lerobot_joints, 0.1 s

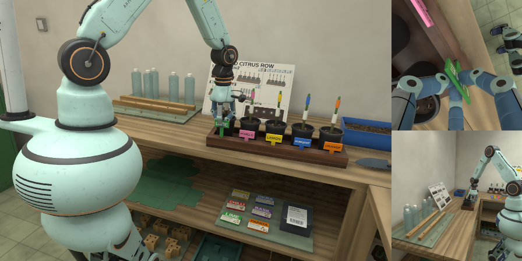R joints 39 33 113 3 30 -165, 340 -296 98, -2 -3 -100, -57 82 -2, 0, tips 0 -8 144, 9 5 144, -6 2 143. Torso joints 306. Base. Camera -596 -547 474, 86 33 -39, 36 -93 2
{"j1.pos": 38.8, "j2.pos": 32.6, "j3.pos": 113.3, "j4.pos": 2.7, "j5.pos": 29.5, "j6.pos": -165.4, "grip.pos": 0, "thumb_x.pos": 0.0, "thumb_y.pos": -8.0, "thumb_z.pos": 143.8, "index_x.pos": 9.1, "index_y.pos": 5.0, "index_z.pos": 144.3, "middle_x.pos": -5.8, "middle_y.pos": 1.8, "middle_z.pos": 143.0, "t1.pos": 305.8, "forward.pos": 0.0, "left.pos": 0.0, "turn_left.pos": 0.0}

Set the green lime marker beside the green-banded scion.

{"j1.pos": 38.7, "j2.pos": 33.2, "j3.pos": 113.3, "j4.pos": 2.8, "j5.pos": 28.8, "j6.pos": -165.5, "grip.pos": 3, "thumb_x.pos": 0.0, "thumb_y.pos": 4.8, "thumb_z.pos": 135.9, "index_x.pos": -11.9, "index_y.pos": -7.1, "index_z.pos": 129.3, "middle_x.pos": 13.1, "middle_y.pos": -3.3, "middle_z.pos": 130.9, "t1.pos": 305.8, "forward.pos": 0.0, "left.pos": 0.0, "turn_left.pos": 0.0}
